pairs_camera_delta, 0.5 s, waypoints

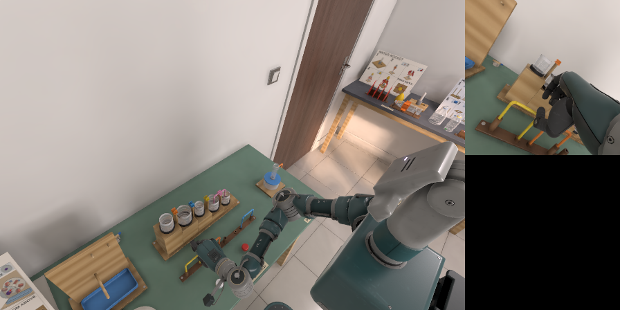R -132 359 893, -47 29 84, -52 -85 0, 8, tips 17 30 106, 18 63 108, 7 44 75, -10 40 66, -21 39 60. Base. Camera 1005, 8 -72 -69

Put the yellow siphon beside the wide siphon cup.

position x=-4 y=+19 z=+23 rotation rx=+0.1 ry=+0.4 rz=-0.4 grip=-2 thumb thumb_x=+0 thumb_y=+1 thumb_z=+0 index index_x=+0 index_y=-1 index_z=+0 middle middle_x=-1 middle_y=+0 middle_z=+0 ring ring_x=+0 ring_y=+0 ring_z=+1 little little_x=+0 little_y=+0 little_z=+0 | base forward=+0 left=+0 turn_left=+0.0
